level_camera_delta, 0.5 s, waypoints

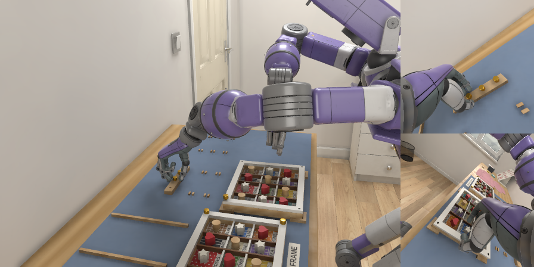R 219 445 962, 0 100 0, -28 0 -96, 19, tips 18 24 113, 17 72 116, 6 44 82, -10 40 66. L -97 495 920, 0 100 0, 96 0 -28, 20, tips 15 -30 124, 24 -65 125, 6 -64 126, -10 -41 66. Base. Camera 531, -2 37 93, 100 5 0

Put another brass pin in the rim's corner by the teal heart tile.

R500500500500500500577t498465511i507533508m500562543r500500499 L500500500500500500501t500500500i500499500m500500500r500500500 B500500500
